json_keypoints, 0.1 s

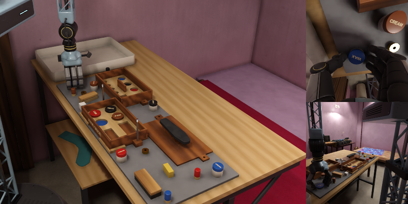R 173 510 39, 0 -1 -100, 49 -87 0, 60, tips 0 -43 176, 30 40 178, 0 41 178, -30 40 178. Camera 889 -1025 891, -16 85 -51, 98 20 2
{"arm": {"points": [173.9, 510.3, 158.9, 153.9, 544.5, 38.7, 193.1, 474.7, 39.0], "thumb": [0.0, -42.6, 176.1], "index": [30.3, 40.5, 178.0], "middle": [0.0, 40.8, 177.8], "ring": [-30.3, 40.4, 177.9]}}

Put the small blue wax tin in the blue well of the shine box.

{"arm": {"points": [173.7, 510.3, 159.0, 155.3, 541.5, 38.8, 191.2, 477.7, 39.1], "thumb": [0.0, -37.6, 176.1], "index": [30.3, 35.5, 178.0], "middle": [0.0, 35.8, 177.8], "ring": [-30.3, 35.4, 177.9]}}
